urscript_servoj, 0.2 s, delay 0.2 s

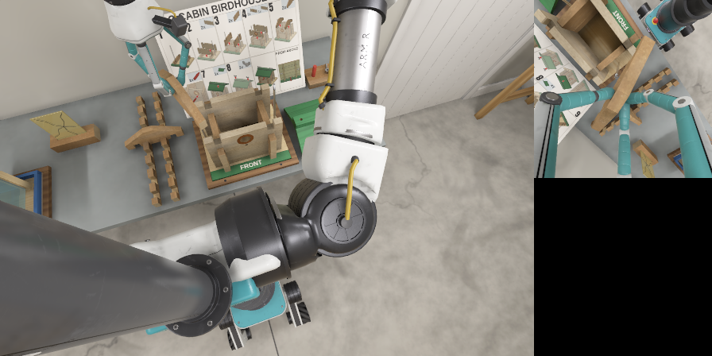R joints 119 29 -90 102 -64 98 145, 404 -18 322, 0 0 -100, -34 94 0, 10, tips 0 -19 199, 5 5 196, -5 5 197. Torso joints 361. Base. Camera -38 -97 792, 35 -9 -93, -32 -95 -3
servoj([2.0776, 0.5121, -1.5668, 1.7801, -1.1208, 1.7111, 2.5279])
rq_move(241)
set_thumb([0.000, -0.019, 0.199])
set_index([0.005, 0.005, 0.196])
set_middle([-0.005, 0.005, 0.197])
set_torso([0.361])
set_base([0.000, 0.000, 0.0000])

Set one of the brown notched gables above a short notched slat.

servoj([2.1322, 0.6277, -1.7039, 1.8781, -1.1211, 1.6233, 2.8069])
rq_move(226)
set_thumb([0.000, 0.014, 0.186])
set_index([-0.001, -0.018, 0.189])
set_middle([0.002, -0.018, 0.189])
set_base([0.000, 0.000, -0.0001])
